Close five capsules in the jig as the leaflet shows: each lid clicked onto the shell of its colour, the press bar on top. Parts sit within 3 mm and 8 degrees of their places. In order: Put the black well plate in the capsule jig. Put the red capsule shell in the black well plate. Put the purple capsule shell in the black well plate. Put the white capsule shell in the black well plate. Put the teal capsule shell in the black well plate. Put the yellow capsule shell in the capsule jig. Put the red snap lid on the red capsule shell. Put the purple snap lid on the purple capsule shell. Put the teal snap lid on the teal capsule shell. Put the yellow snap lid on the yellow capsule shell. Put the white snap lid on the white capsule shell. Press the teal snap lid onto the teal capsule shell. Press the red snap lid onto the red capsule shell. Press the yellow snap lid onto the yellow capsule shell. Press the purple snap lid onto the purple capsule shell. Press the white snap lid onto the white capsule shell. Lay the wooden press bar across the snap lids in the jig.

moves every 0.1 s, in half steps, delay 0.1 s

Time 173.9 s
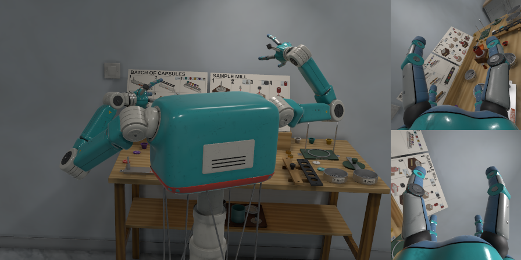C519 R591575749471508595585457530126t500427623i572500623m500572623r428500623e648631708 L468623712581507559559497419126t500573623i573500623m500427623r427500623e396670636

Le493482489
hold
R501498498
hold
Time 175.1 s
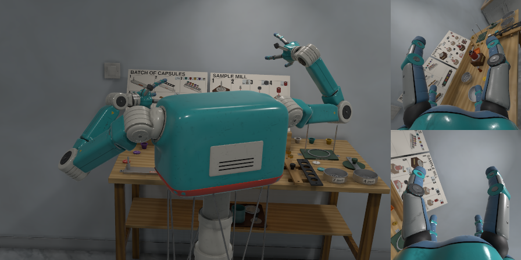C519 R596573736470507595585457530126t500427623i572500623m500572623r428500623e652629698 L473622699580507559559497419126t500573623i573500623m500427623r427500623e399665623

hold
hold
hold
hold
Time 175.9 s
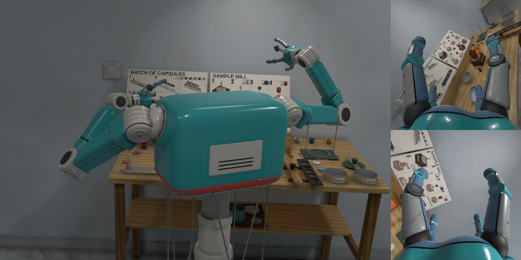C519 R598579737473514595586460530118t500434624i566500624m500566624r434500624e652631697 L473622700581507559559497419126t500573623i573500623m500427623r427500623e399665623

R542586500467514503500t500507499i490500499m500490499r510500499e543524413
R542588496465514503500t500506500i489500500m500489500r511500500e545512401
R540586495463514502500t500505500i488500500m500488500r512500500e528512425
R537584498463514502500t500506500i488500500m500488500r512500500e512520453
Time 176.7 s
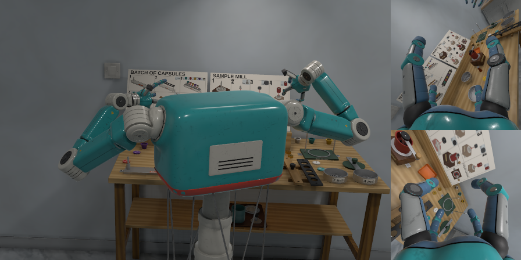C519 R616619737490560579594479528078t500452623i544500623m500544623r456500623e662641669 L473622700581507559559497419126t500573623i573500623m500427623r427500623e399665623

R532580492463514502500t500509500i481500497m500481497r519500497e514486454
R533578490463514502500t500502500i497500500m500497500r503500500e508492467
R532578488465514503500t500514498i487500497m500487497r513500497e502502475
R530580487465514503500t500501500i509500501m500509501r491500501e500504481
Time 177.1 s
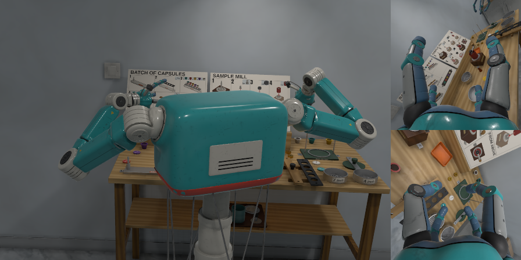C519 R623638735496579561597487522062t500458623i534500622m500534622r466500622e664640660 L473622700581507559559497419126t500573623i573500623m500427623r427500623e399664623

R531580485465514503500t500499500i508500501m500508501r492500501e503498480
R530580481465514503500t500495501e510478472
R529582476465514503500e509476474
R528586476465514503500e503492486
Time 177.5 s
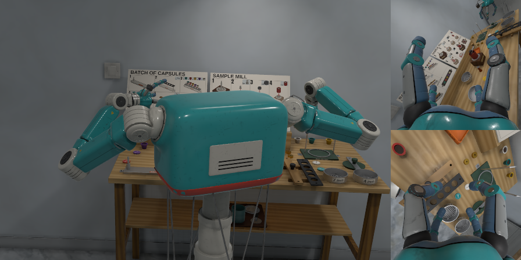C519 R630657730500593537599494514068t500459623i541500623m500541623r459500623e666638655 L473622700581507559559497419126t500573623i573500623m500427623r427500623e399665623

R528590476465512504500e501502492
R528592476465512504500
R526592475467512503500
R522586480472512501500
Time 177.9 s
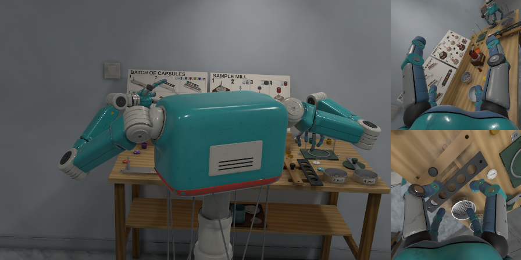C519 R637678724500599511600499505069t500459623i542500623m500541623r459500623e666637653 L473622700581507559559497419126t500573623i573500623m500427623r427500623e399665623

R512566489483508500500
R503544497494502500500
R501522498
hold
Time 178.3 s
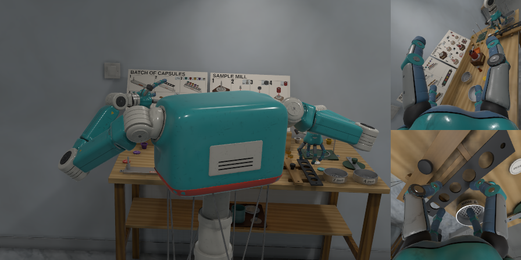C519 R639692722500600500600500500069t500459623i542500623m500542623r458500623e665640654 L473622700580507559559497419126t500573623i573500623m500427623r427500623e399665623

hold
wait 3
R501494498
hold
hold
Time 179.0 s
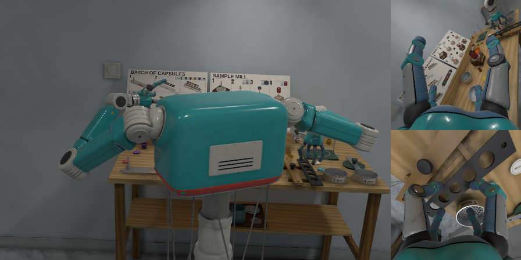C519 R639692722500600500600500500069t500459623i542500623m500542623r458500623e665640653 L473622700581507559559497419126t500573623i573500623m500427623r427500623e399665623

hold
R501516498
R501534498499502502500
R499548497
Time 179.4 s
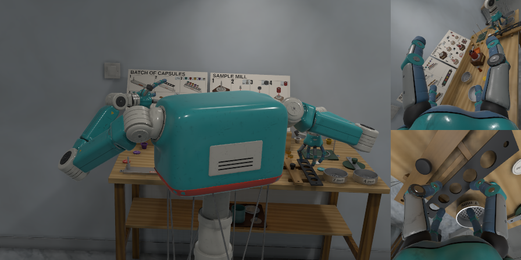C519 R639695721500600500600500500069t500459623i542500623m500542623r458500623e665641653 L473622700581507559559497419126t500573623i573500623m500427623r427500623e399665623

R499554497
R500544500
R500528500t500504500i496500500m500496500r504500500
R499514497t500512500i488500500m500488500r512500500
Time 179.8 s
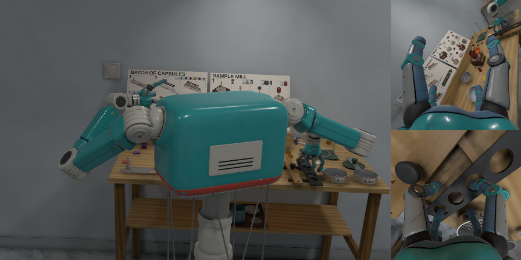C519 R639705721500600499600500499069t500459623i542500623m500541623r459500623e663646653 L473622700581507559559497419126t500573623i573500623m500427623r427500623e399665623

Rt500512500i488500500m500488500r512500500
R500500500i488500500m500488500r512500500
Rt500501499i496500499m500497499r504500499
R500500500t500504497i489500496m500492496r511500496
R501502498t500509496i483500493m500486494r518500493
